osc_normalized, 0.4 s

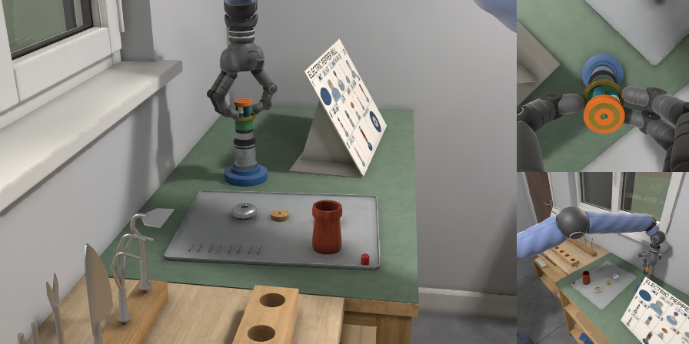R 347 -1130 169, 1 1 -100, 100 -1 1, 45, tips 0 -35 159, 15 32 160, -15 33 161. Base. Camera 1051 274 647, -43 -82 -37, -88 48 -3

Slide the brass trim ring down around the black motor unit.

[0.002, 0.003, -0.059, 0.000, 0.000, 0.000, 0.60, 0.000, 0.000, 0.000, 0.000, 0.000, 0.000, 0.000, 0.000, 0.000, 0.000, 0.000, 0.000]
